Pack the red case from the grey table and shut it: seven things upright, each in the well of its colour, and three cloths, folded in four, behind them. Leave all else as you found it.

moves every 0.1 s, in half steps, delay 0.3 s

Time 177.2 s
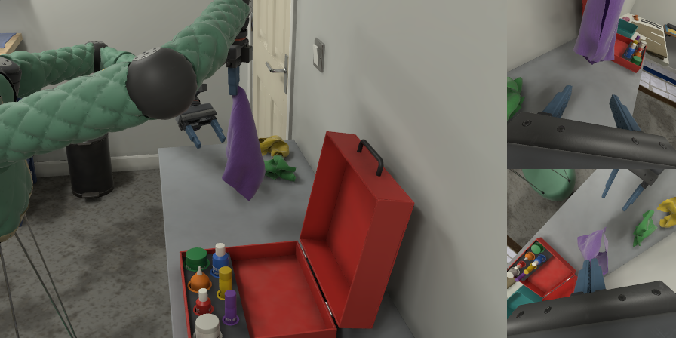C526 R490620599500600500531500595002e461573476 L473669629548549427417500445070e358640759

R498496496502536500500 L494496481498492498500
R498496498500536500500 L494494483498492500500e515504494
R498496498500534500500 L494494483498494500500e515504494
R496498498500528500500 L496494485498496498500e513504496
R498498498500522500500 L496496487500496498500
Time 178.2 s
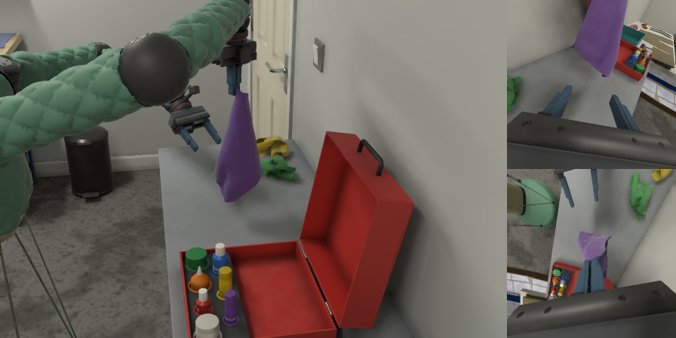C526 R490620599500600500576500565002e459567476 L471667623556547432423500436070e360641758

hold
hold
hold
hold
hold
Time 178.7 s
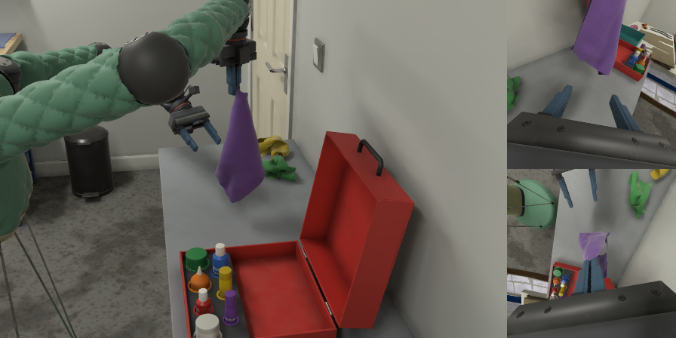C526 R490620599500600500577500564002e459567476 L471667623556547432423500436070e361641758

hold
hold
hold
hold
hold
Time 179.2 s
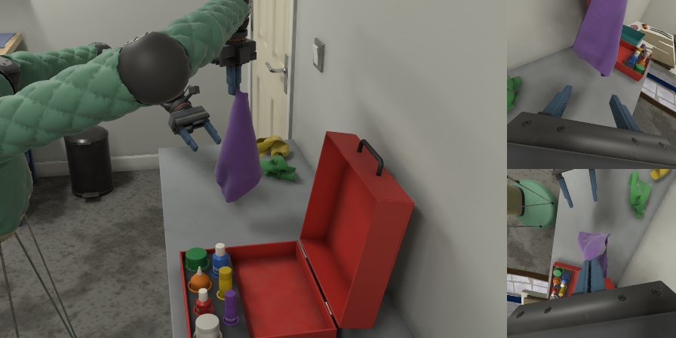C526 R490620599500600500577500564002e459567476 L471667623556547432423500436070e361641758

hold
hold
hold
hold
hold
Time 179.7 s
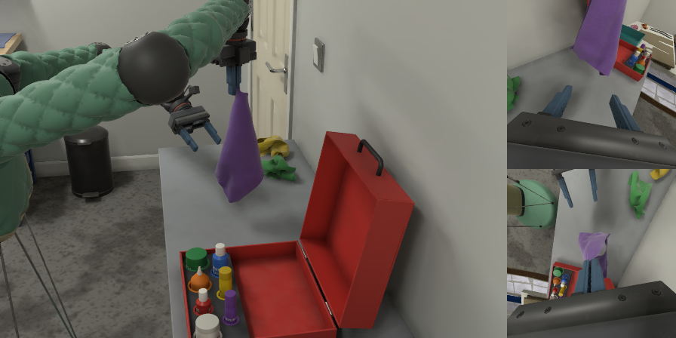C526 R490620599500600500577500564002e459567476 L471667623556547432423500436070e361641758

hold
hold
hold
hold
hold
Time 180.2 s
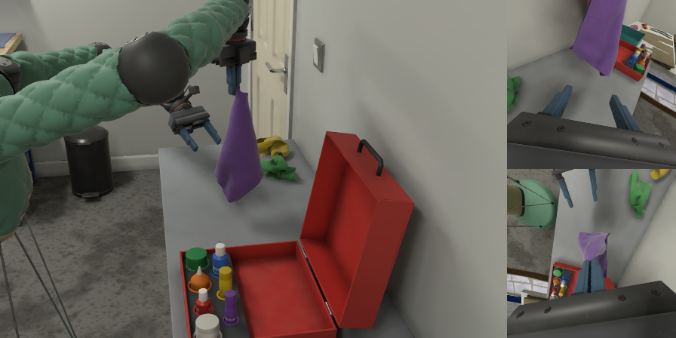C526 R490620599500600500577500564002e459567476 L471667623556547432423500436070e361641758

hold
R494498499500498500500 L500498502502500500500
R490498501500496500500 L499496508504502502500
R486500502500490500500 L502496518507504505500
R479502506500486500500 L505496529511506507500
R471504509502480500500 L505496539515508510500
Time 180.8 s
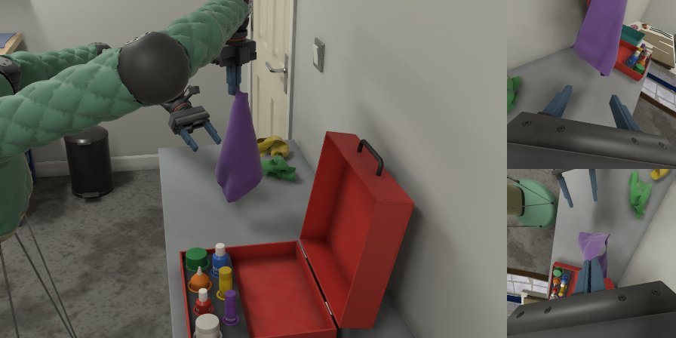C526 R490620599500600500576500564002e459567476 L471667623556547432423500436070e360641758

R464504512502476500500 L508494551519510512500
R460506513500472500500 L509492560520512515500
R458506515500468500500 L510492564522512515500
R458508517500468500500 L513494562524512515500
R458506515500468500500 L515496556526514515500e529478493
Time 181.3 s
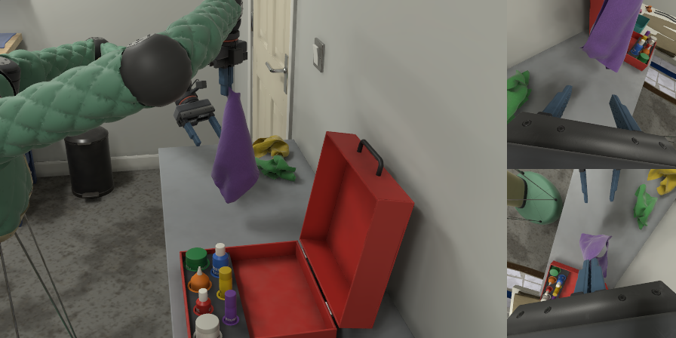C526 R484621601500600500566500575002e460568477 L472667632548558435419501441070e359636759

R458508515500468502500e511510524 L518498547527514513500e540482489
R460508515500468502500 L520500537527514513497e546490485
R460506517502468500500 L523502527527516511500e557492481
R460510515502466500500 L526504521527516511500e563490477
R462508515500466500500 L528504516529516510500
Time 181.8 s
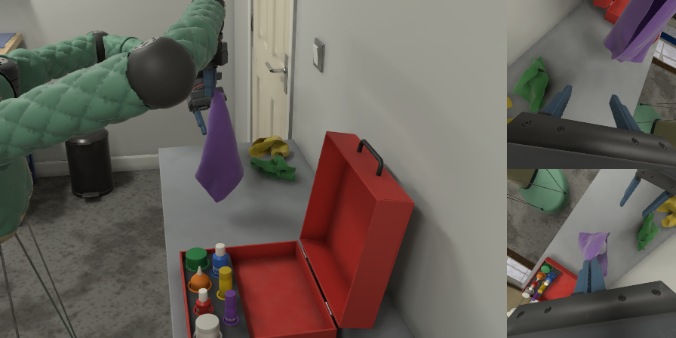C526 R474624606500600500542500591002e461570480 L477667648532577444413501451070e362631759

R464506516500468500500 L529502512529518510497
R464508518500466500500 L529506514529518510500
R464508516500466500500 L529502514527516509500
R464508516500470500500 L527502513525516509500
R468506512502474500500 L525502511523514507500
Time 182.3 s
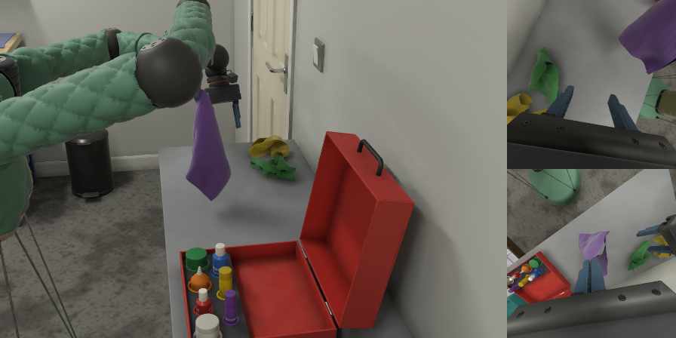C526 R464627611500600500513500599002e463571485 L484668654516591462406502466064e376627753

R474504511502478500500 L519500510521512507500
R477502507500482500500 L513500506517510506500
R483502504500486500500 L510500503512506503500
R490500503 L506498503506504501500
R494498499
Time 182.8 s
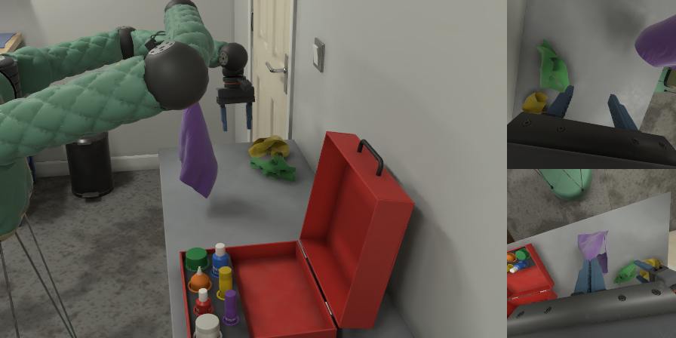C526 R456630616500600500487500599002e465574490 L491670658505598481402501480064e389623747

R496496498500498500500
hold
hold
R498498498
hold
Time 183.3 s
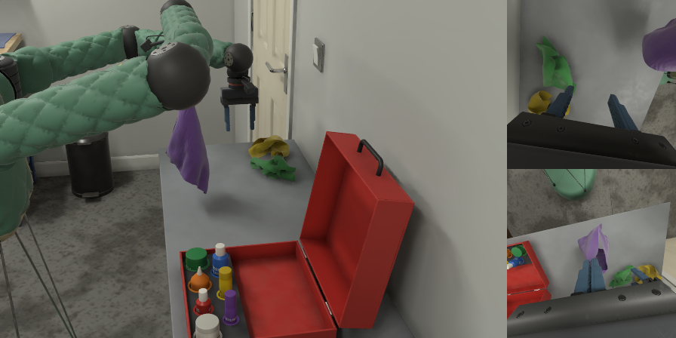C526 R454630617500600500480500598002e466574491 L493670659502599486401500483064e392623745

hold
R498498498
hold
R498498498
hold
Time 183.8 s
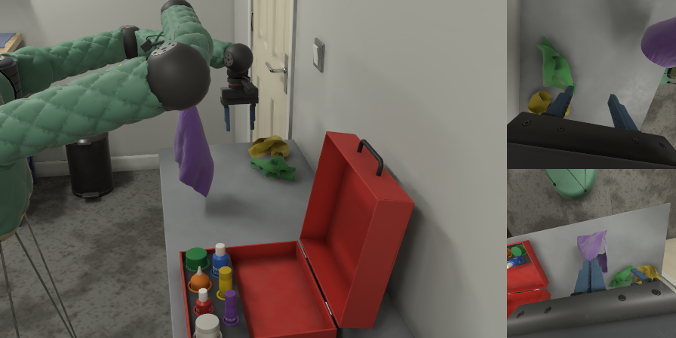C526 R454630617500600500479500598002e466574491 L493670659502599486401500483064e392623745

hold
hold
hold
hold
hold
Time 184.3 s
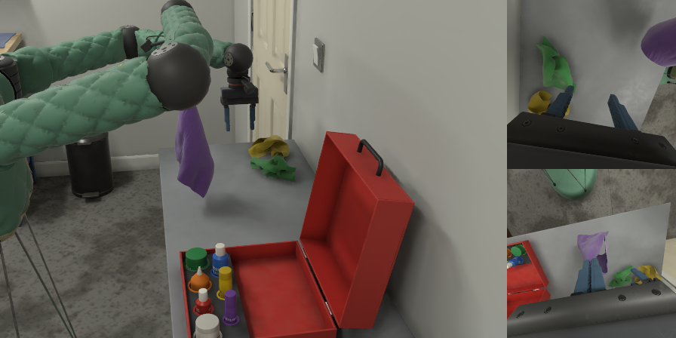C526 R454630617500600500479500598002e466575491 L493670659502599486401500483064e392623745

hold
hold
hold
hold
hold
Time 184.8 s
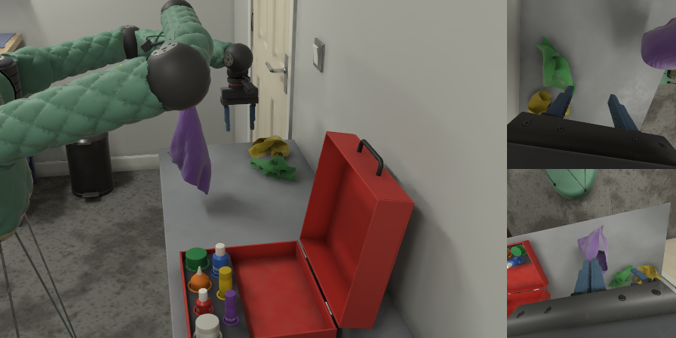C526 R454630617500600500479500598002e466575491 L493670659502599486401500483064e392623745

hold
hold
hold
hold
hold
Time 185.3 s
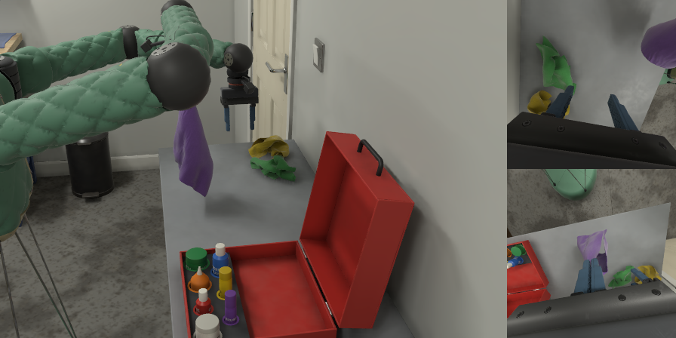C526 R454630617500600500479500598002e466575491 L493670659502599486401500483064e392623745

hold
hold
hold
hold
hold
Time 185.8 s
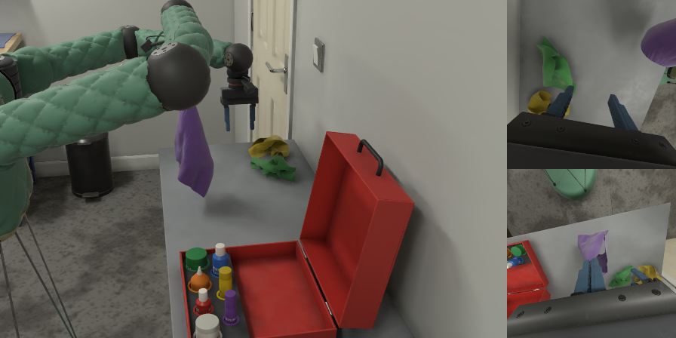C526 R454630617500600500479500598002e466575491 L493670659502599486401500483064e392623745

hold
hold
hold
hold
hold
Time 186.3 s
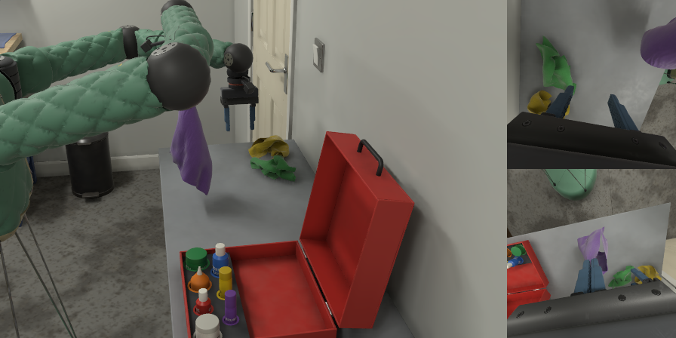C526 R454630617500600500479500598002e466575491 L493670659502599486401500483064e392623745

hold
hold
hold
hold
hold
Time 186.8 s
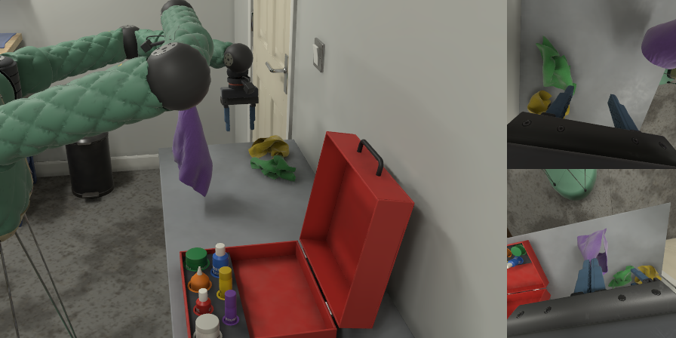C526 R454630617500600500479500598002e466575491 L493670659502599486401500483064e392623745

hold
R503500494
R507504491
R516512486500498500500
R523518481
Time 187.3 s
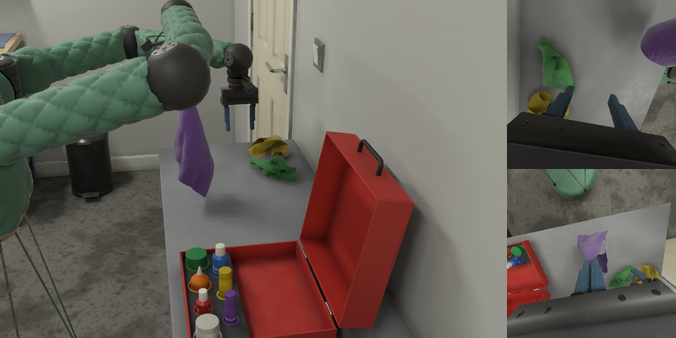C526 R454630617500600500479500598002e466575491 L493670659502599486401500483064e392623745

R533526476500496500500
R542530471500494500500
R544534467500494498500
R544538467500492498500
R544538467500490500500
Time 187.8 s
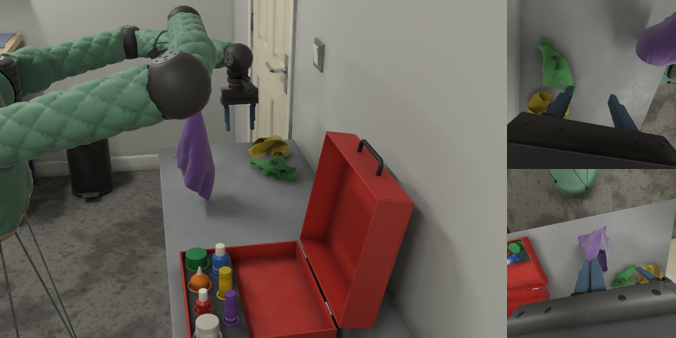C526 R460635613500600500478500597002e467578487 L493670659502599486401500483064e392623745

R544540467500488500500
R545544465500484500500
R547544465500480498500e503536476
R545546465500478500500 Le509496493
R545544465500478500500
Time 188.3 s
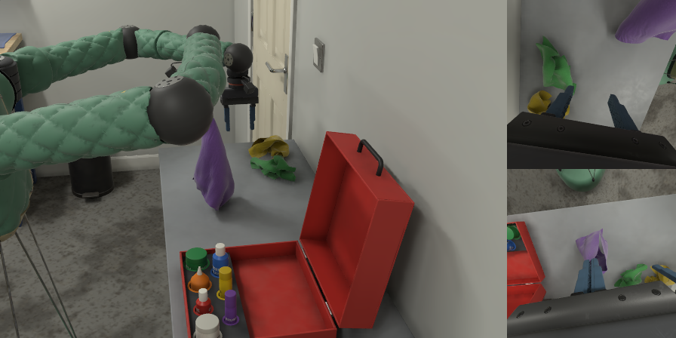C526 R472645605500600500470500595002e468587479 L493670659502599486401500483064e392623745

R542546467502478500500
R542546467502476498500
R545548465500476498500
R543548465500476500500
R542546467500476500500
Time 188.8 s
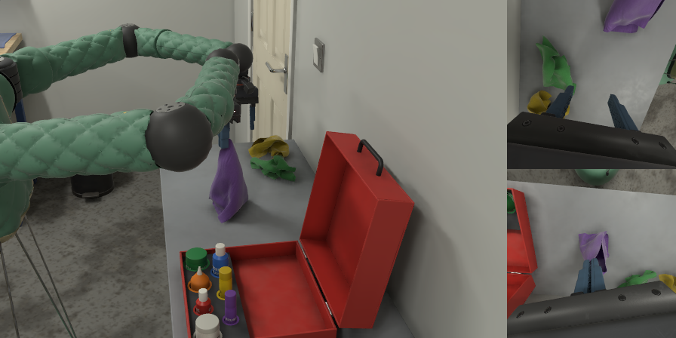C526 R484658597499600500452500588002e468596471 L493670659502599486401500483064e392621745

R545546465500476500500
R542546467500476498500e503532494
R542546467500476498500e501532490
R545546465500476500500e501536490
R542546467500474500500e502536496
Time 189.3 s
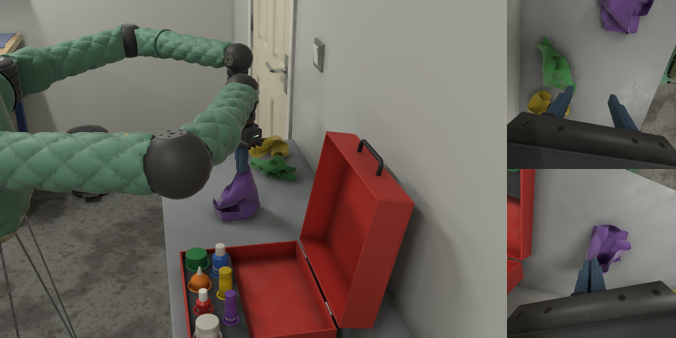C526 R496671588499600500433500575002e467605465 L493670659502599486401500483064e392621745

R540542471500472498500e502530498
R536536472500470498500
R534532472500470500500
R531530474500468500500
R533530474500466500500
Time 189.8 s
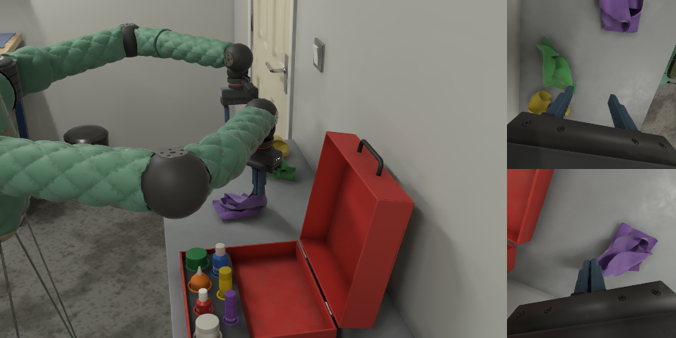C526 R508684580500600500418500557002e467612461 L493670659502599486401500483064e392621745

R533528474502464500500
R531530474502464500500
R531530474500464498500
R527526477500466498500
R525520481500472500500
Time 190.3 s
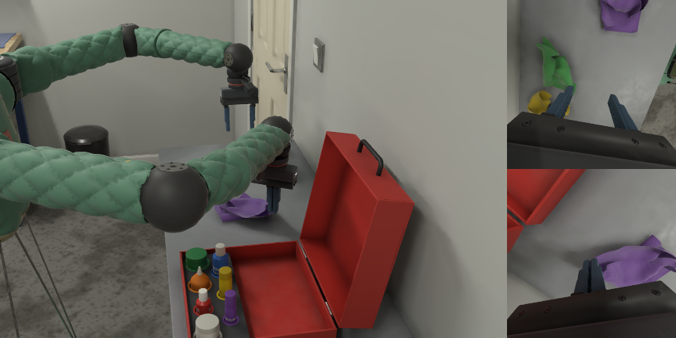C526 R517693573500600500405500530002e466617459 L493670659502599486401500483064e392621745

R516512488500480500500
R509506491500488500500
R503502494
hold
R498498498500500498500
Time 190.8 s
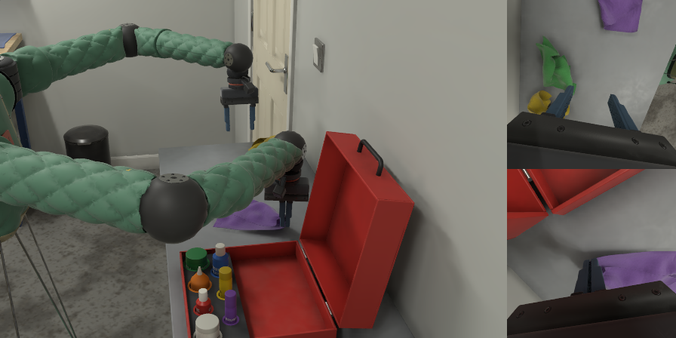C526 R524700568500600500400500503002e466621458 L493670659502599486401500483064e391621745

hold
hold
R498496500 L497498492502500500500
L496500481
L494502467502502500500
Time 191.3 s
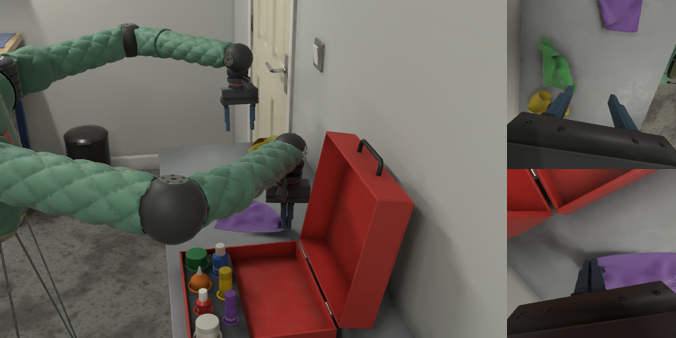C526 R525701568500600500400500501002e466622458 L493670659502599486401500483064e391621745

L490504452502504500497
L486508436504506500500
L483510423506506501500
L484512415506506501500
L482514413504506500500
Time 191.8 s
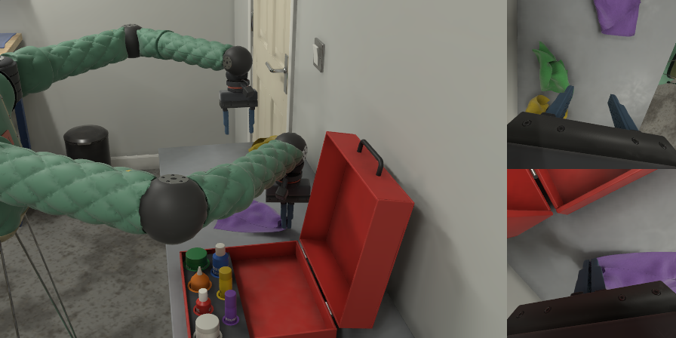C526 R525700568500600500400500501002e466622458 L492671653502599487401500484063e395621743

L481514411504506500500e558508455
L481514411506506501500e561504449
L482512413506506499500e559502449
L482514413504506500500e559508445
L482512413504506500500e557510445
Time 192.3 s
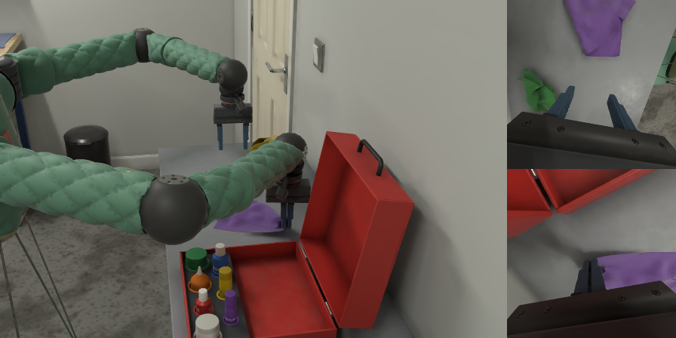C526 R525700568500600500400500501002e466622458 L488675632501600491401500490061e407623734

L482514413504508500500e560510439
L484512417504508500500
L483510421504506500500
L484510434504504500500
L488506448504504500500
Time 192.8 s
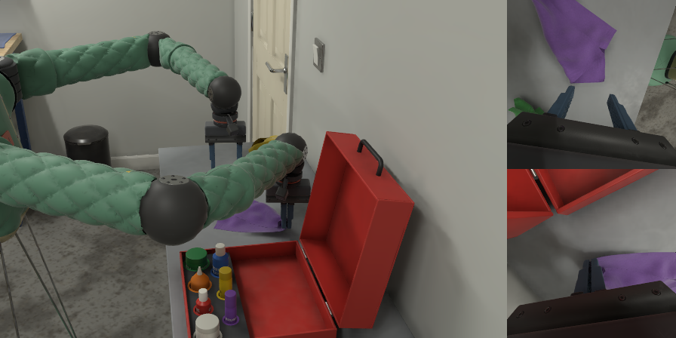C526 R525700568500600500400500501002e466622458 L483680609500600496400500496061e421622721

L490504465
L493500479
L495498491
hold
hold
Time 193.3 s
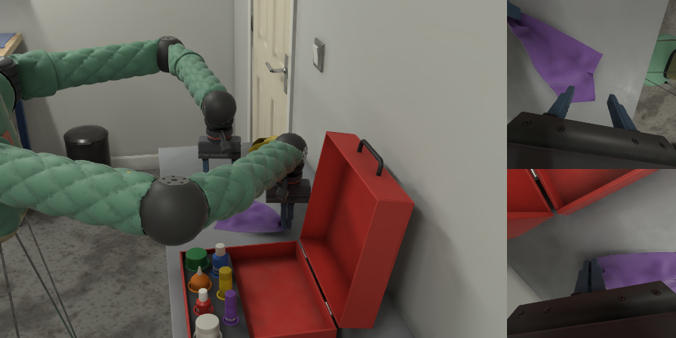C526 R525700568500600500400500501002e466622458 L480682593500600500400500500061e431623709

hold
hold
L498498504
hold
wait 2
R496496502500500502500 L498502496500502498500
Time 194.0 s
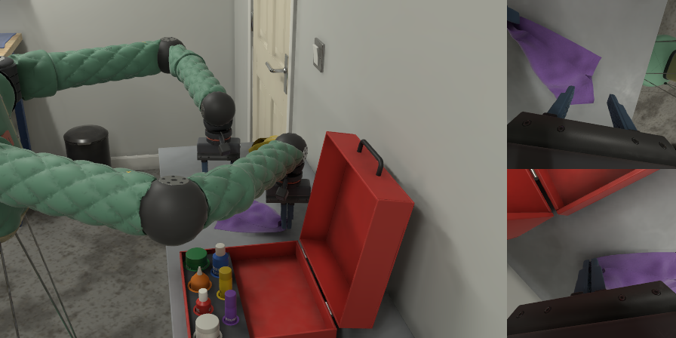C526 R525700568500600500400500501002e466622458 L480683592500600500400500500061e431624708

R494498501500502504500 L499508490500506498500
R494498503501502506500 L500520480500510500500e515510480
R491498507501504510500e509508521 L504530468500514500500e522520466
R487498508500506514500 L507544457500520500500e527532457
R487498510500506516500 L508554449500522500500e530540449
R485500508500506516500 L506560450500522500500e528538451
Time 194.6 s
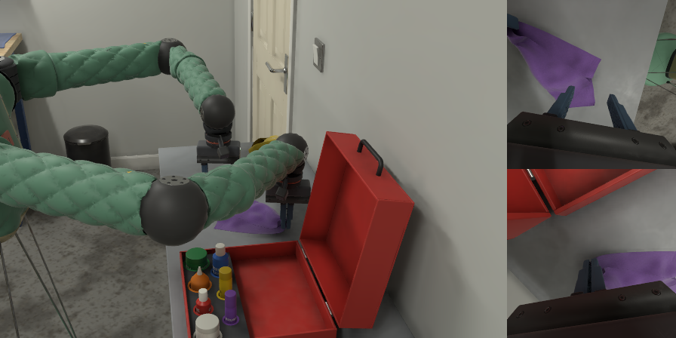C526 R524701568497600500400497502002e466622458 L480685590500600500400500504061e432624706

R487496508500506514500 L505558456500520500500
R491496505 L501554474
L497546490498504498500
R496496503500500500500 L498534502
L498520502
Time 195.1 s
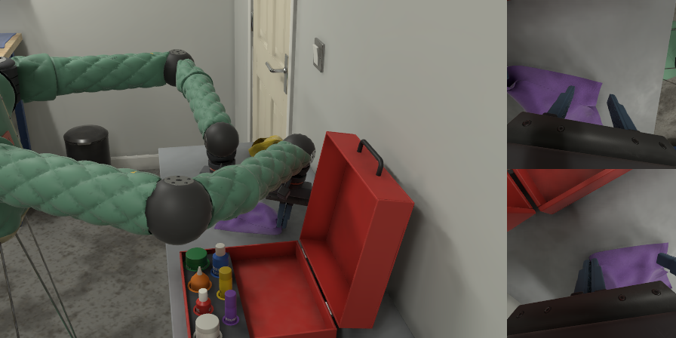C526 R521701570484599501402484507002e467623461 L483700578499600500403499523061e439631695

L498508502500500500500
hold
hold
hold
hold
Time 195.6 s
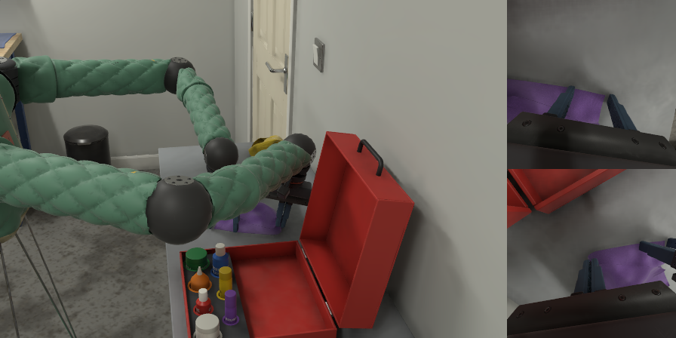C526 R521701570483599501402483507002e467624462 L483707576501600500403501524061e439636694

hold
R498496504
hold
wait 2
L500502500500500502492
L502502500500500502485
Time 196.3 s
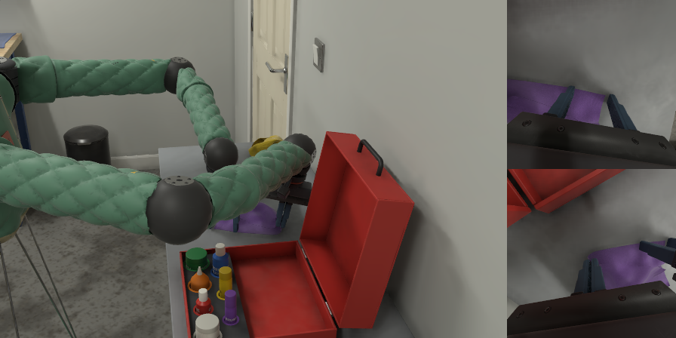C526 R521701571483599501402483507002e467624462 L483708576501600500403501524061e439636694

L502502500
L502502500500500502490
L502502500
L502502500502500500494
L504502500
L504502500500500502494
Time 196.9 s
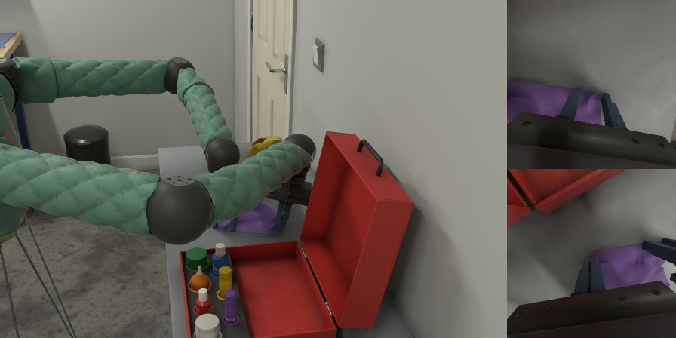C526 R521701571483599501402483507002e467624462 L484707576500600500403501525038e440636693

L504502500
L502502500500500500494
L502502500500500500500
R498496502 L502502500500500500493
L504502499
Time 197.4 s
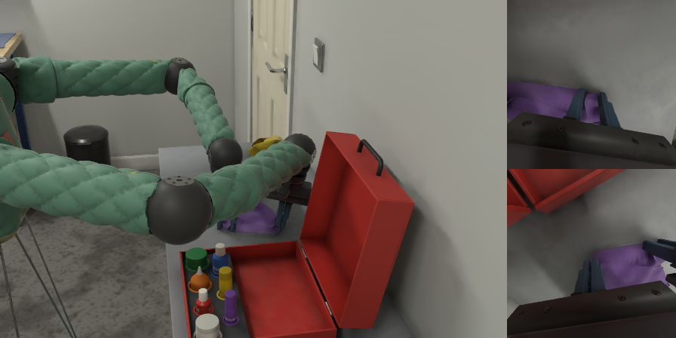C526 R521701571483599501402483507002e467624462 L485707575500600500403500525026e440636692

L504502499500500502496
L504502500
L502502500500500500495
L502502500
L504502500
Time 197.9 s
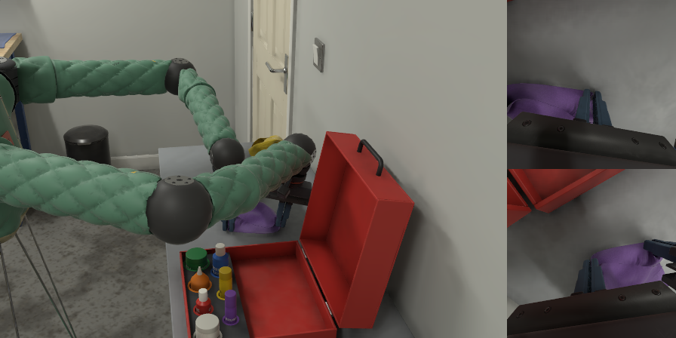C526 R521701571483599501402483507002e467624462 L487707575500600500403500525008e440637691

L502502500
hold
hold
R498494502 L498498502
R498490502500502500500 L498490504
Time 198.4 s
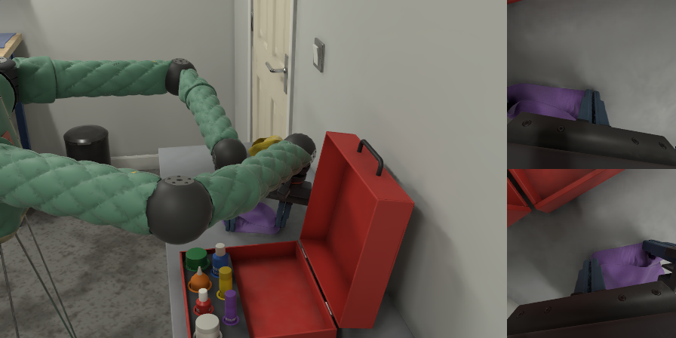C526 R521701571483599501402483507002e467624462 L488707575500600500403500525002e441637691

R498484504500506500500 L495478507500498498500
R496478503500508500500 L493466509498498496500e497486508
R493470505500510500500 L493454511498498496500e494478515
R493466505500510500500 L492446515499498494500
R493462505500512500500 L492442519499500494500
R493460505500516500500 L493442521499502494500
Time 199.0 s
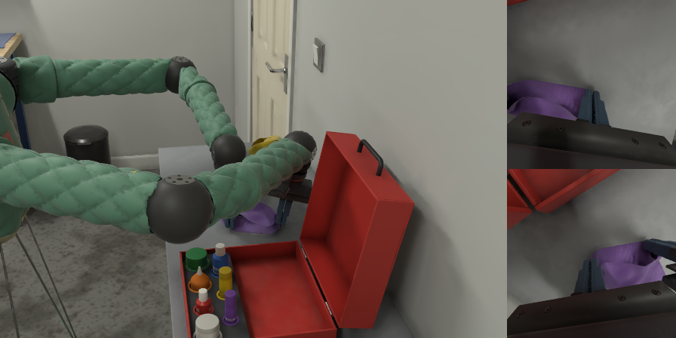C526 R521699571483598502402483511002e467623462 L488704576502600500403502524002e440634692

R491456507500518502500 L493442523497506494500
R487452506500520502500 L493440527497512494500
R485444508500524502500 L492438535497520494500
R483442510500524502500 L491442537499524494500
R482440512500526502500 L493440539497526494500e473476537
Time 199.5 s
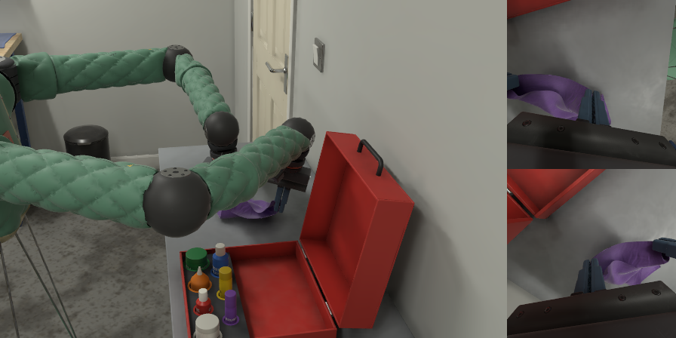C526 R520689572483598505404482523002e467619460 L486690580507600498403507525002e437627699

R481440510502528502500e500478504 L493440539497526494500e473474539
R481438510502528502500 L495438540497528494500
R479440509500528502500 L497440540497528494500
R479442509500530502500 L497442538497530496500
R479442508500532500500 L501440538498532496500
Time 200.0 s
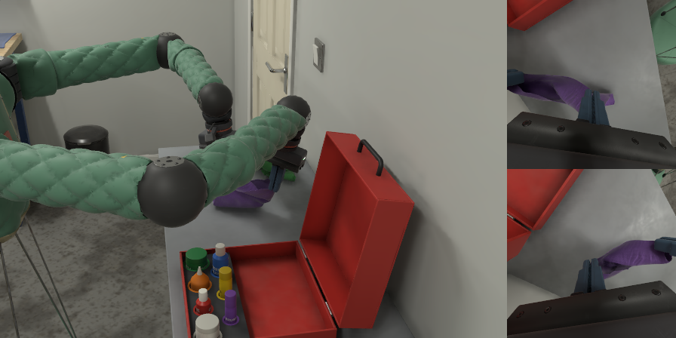C526 R516675574482598509413480544002e465612458 L485675590512599493412514545002e430619710

R477440505500532500500 L504442537498532498500
R477440505500534500500 L504442535498534498500
R477444505500534500500e494474499 L504446533498534498500e483490520
R477446505500534500500e494472499 L506446531498534498500e486486514
R475450505500532500500 L508450531498532498500
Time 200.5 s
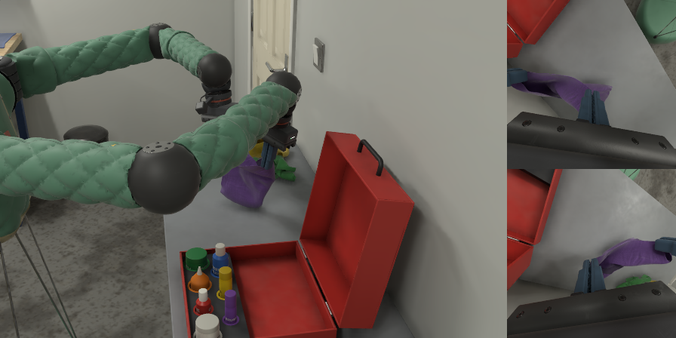C526 R511660576485598514429480567002e463604455 L485659600513598487428519567002e422614719

R475456505500532500500 L511456529498532500500
R477462505500534500500 L513462526500534500500
R477466505502534500500 L513466524500534500500
R479468506502532500500 L513468522500532500500
R479470506500528500500 L512472520500528500500
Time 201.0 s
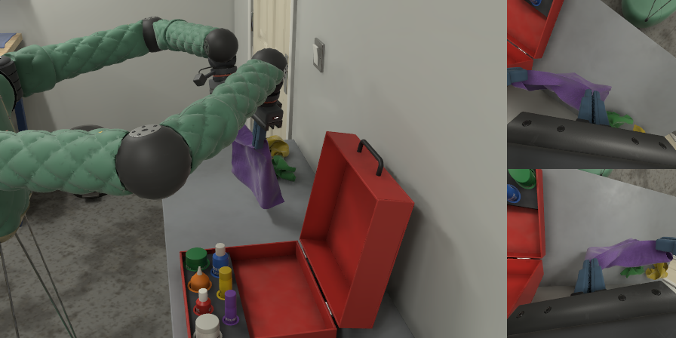C526 R505646578490598518452480585002e460596452 L488646608510598482452521585002e416611724

R481476506500524500500 L508476515500524498500
R485482504500518500500 L506480513500520498500
R490486503500512500500 L505486509500512500500
R492490501500508502500 L501492504500506500500
L500496502500504500500
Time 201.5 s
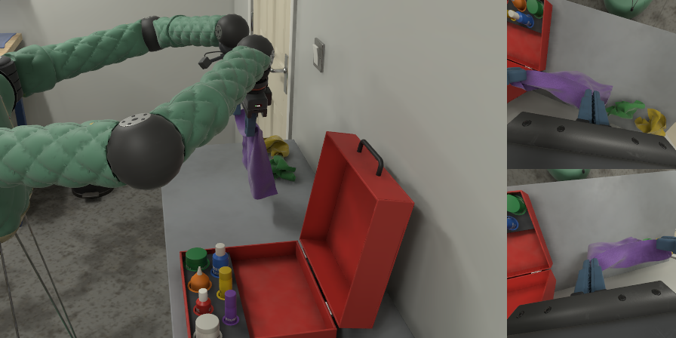C526 R500639579495598520477479595002e458591450 L492639614505598480477521595002e416610725

hold
hold
hold
hold
hold
